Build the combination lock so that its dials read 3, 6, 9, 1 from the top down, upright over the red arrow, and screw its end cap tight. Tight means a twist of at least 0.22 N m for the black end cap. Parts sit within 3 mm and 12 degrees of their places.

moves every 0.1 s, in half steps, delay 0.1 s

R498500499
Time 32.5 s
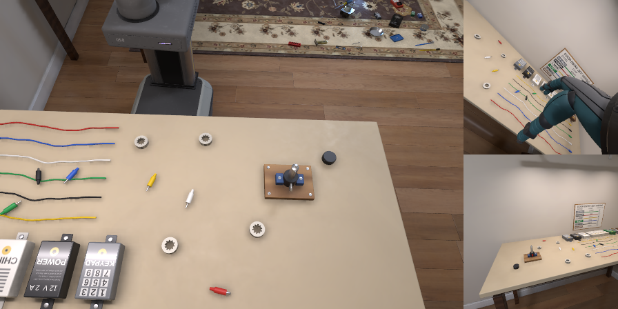C562 R406581383500600500492500400081t513490603i520589604m505590605e418564481

hold
Ri501500500
Rm501500500
Ri502500500m502500500
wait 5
B501502500
B505509501
B510518502
B515526502
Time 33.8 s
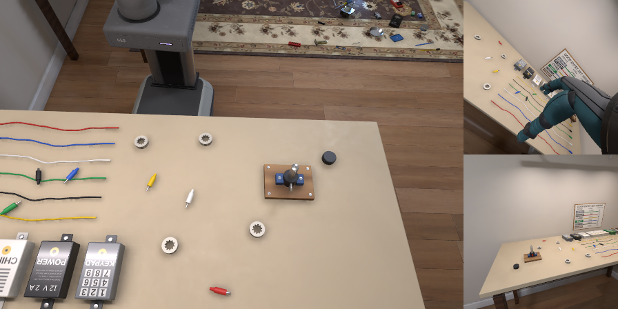C562 R408581382500600500492500400081t513490603i520589604m505590605e419564480

B520534502
B524541503
B528548504
B530553505
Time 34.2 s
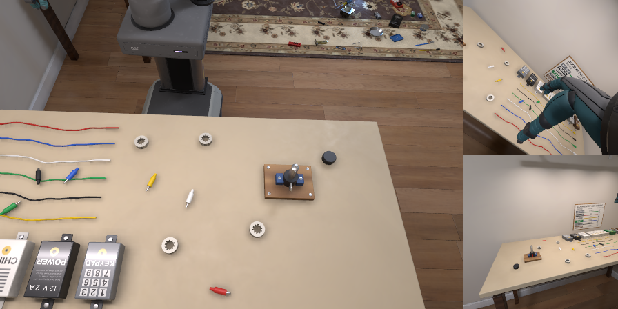C562 R427581370500600500493500400081t513490603i520589604m505590605e437564467

B532557505
B534560505
B535561505
B535561505
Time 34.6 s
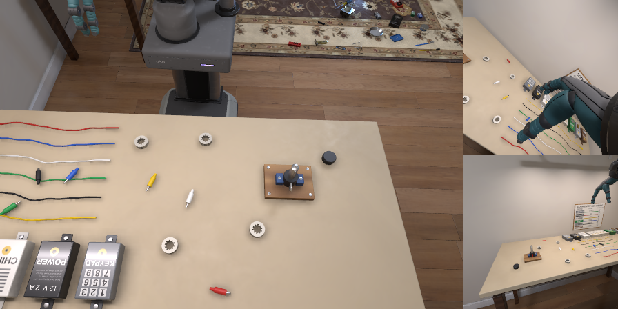C562 R453581353500600500495500400081t513490603i520589604m505590605e462564451

B534559505
B532556505
B530552504
B527547504
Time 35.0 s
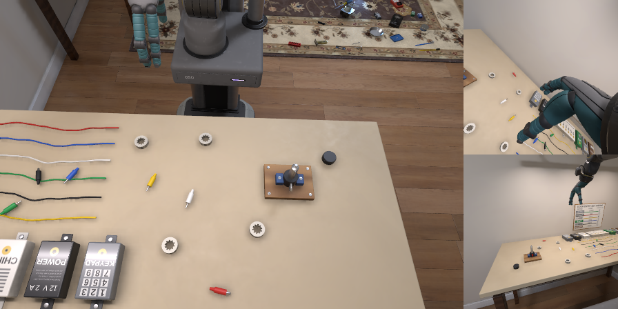C562 R478581338500600500496500400081t513490603i520589604m505590605e485564437

B523540503
B519533503
B514525502
B509516501
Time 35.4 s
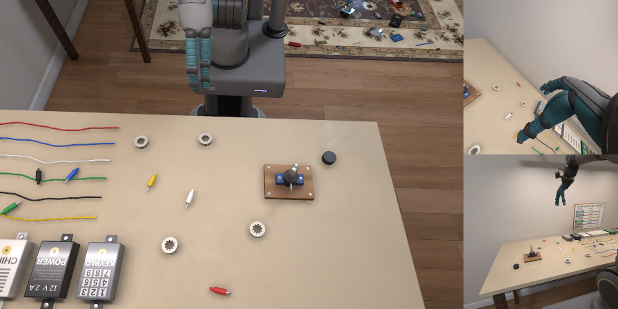C562 R492581330500600500497500400081t513490603i520589604m505590605e497564429

hold
hold
hold
hold
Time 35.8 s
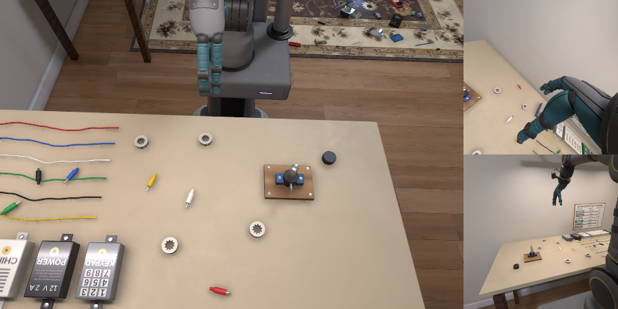C562 R494581329500600500497500400081t513490603i520589604m505590605e501564427

hold
hold
hold
R496508494500506500500t500504501i500492501m500495500
R493520491500514500500t500510501i500487501m500489500
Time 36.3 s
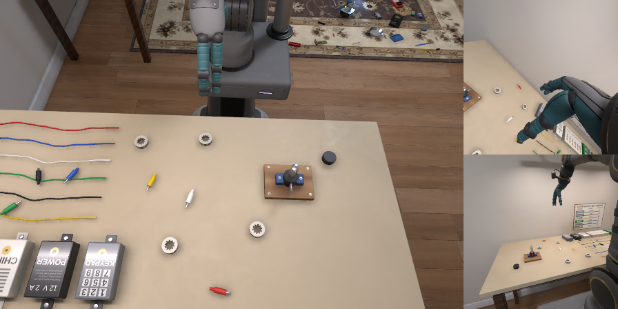C562 R494581328500600500497500400081t513490603i520589604m505590605e501564427

R485536488500526500500t500511501i500491501m500488500
R481548489500534500500t500506500i500496500m500495500
R476556496500542500500t500504500i500498500m500495500
R475560506500544500500t500504501i500497500m500498500
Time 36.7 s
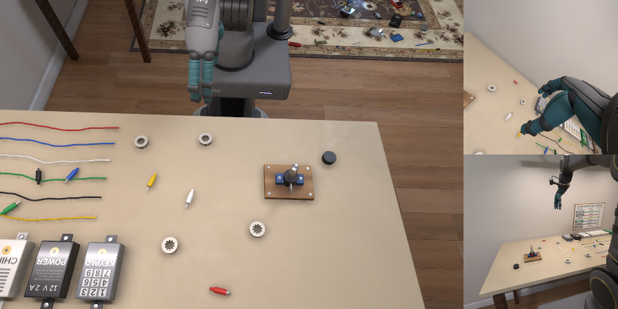C562 R491589327500600500477500403065t513500604i520577606m505579605e501564428

R479560518500546500500t500517500i500491500m500491499
R483562524500546500500t500504500i500499500m500498500
R488562528500546500500t500513499i500495500m500493499
R490562528500546500500t500493499i500504499m500503500
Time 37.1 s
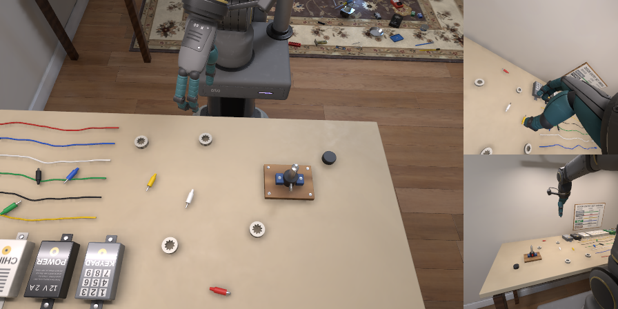C562 R488601331500600500450500413051t513510605i520573606m505573605e502564432

R491560531502546501500i500503500
R492560529502546501500t500491500
R494562530502544501500
R494562530500544500500
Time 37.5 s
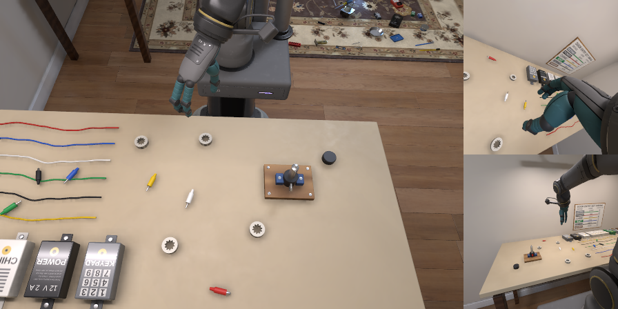C562 R487612336500600500428500431060t513503604i520576606m505575605e504564435

R496562530500546500500
R496560530500546500500
R496562528500546500500
R494562528500546500500
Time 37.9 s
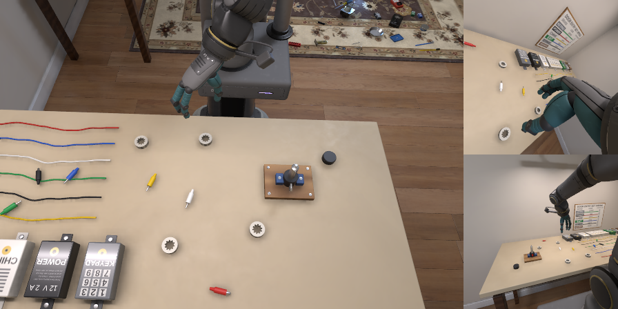C562 R486623342500600500411500454060t513503605i520576606m505576605e504564434

R495564526502546501500
R496564524502546501500
R497566520500546500500
R498566518500546500500
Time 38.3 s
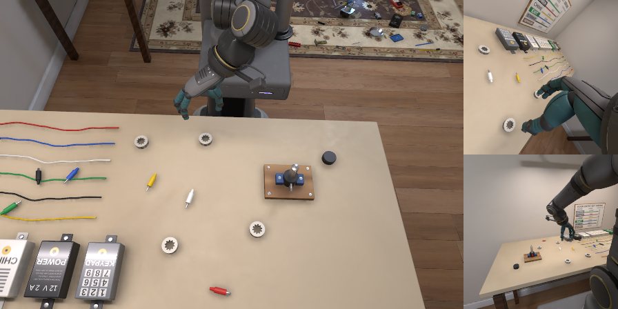C562 R486635346500600500402500482060t513503605i520576606m505576605e504564428

R498566516500544500500
R499568515500544500500
R500568513500546500500
R499568508500546500500
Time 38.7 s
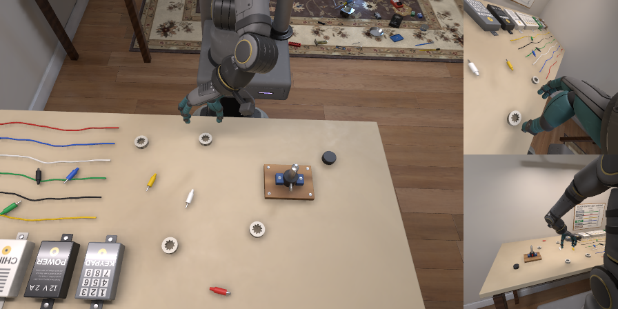C562 R486647349500600500401500510060t513503605i520576606m505576605e502565419

R498564506500544500500
R499560504500538500500
R499552504500528500500
R499542502501516498500
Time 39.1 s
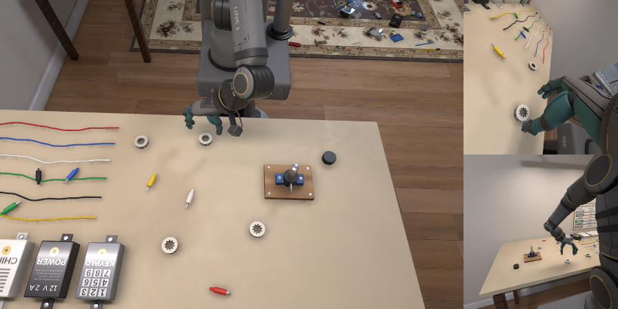C562 R486658350500600500406500534060t513503605i520576606m505576605e501568408

R497526501
R498512499500502500500
hold
hold
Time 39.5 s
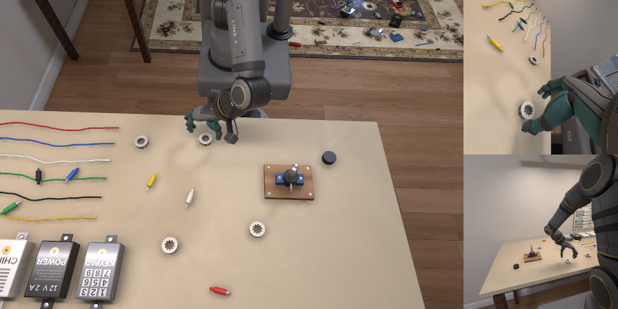C562 R485662350500600500407500537060t513503605i520576606m505576605e500569405

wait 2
R498514499t500502500i500498500m500497501
R498528499t500505500i500496500m500495501
R497538501m500495500
R500536500t500504500i500496500m500495500
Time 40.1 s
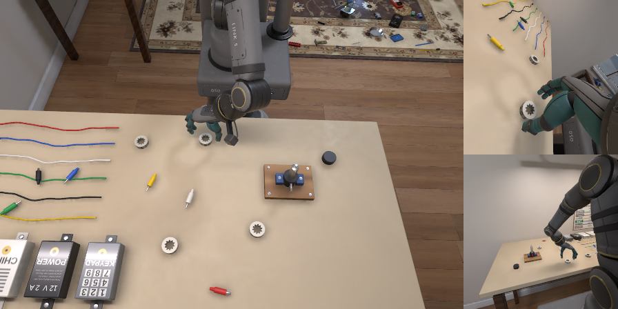C562 R485665350500600500407500537055t513505605i520573606m505572606e500570403

R500524500t500504500i500496500m500495500
Rt500504500i500496500m500495500
Rt500504500i500496500m500495500
Rt500504500i500496500m500495500
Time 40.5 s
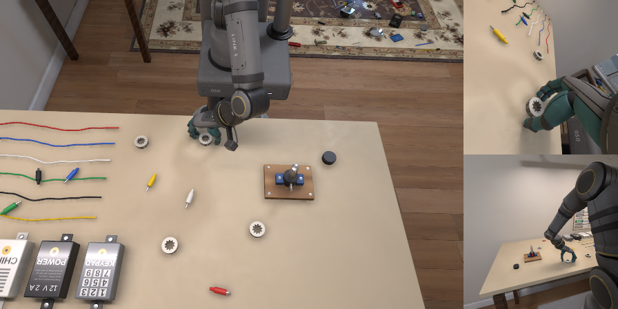C562 R486669351500600500407500537047t513509605i520569606m505567605e500571401

Rt500504500i500495500m500495500
Rt500504500i500495500m500495500
Rt500504500i500494500m500495500
Rt500504500i500494500m500495500
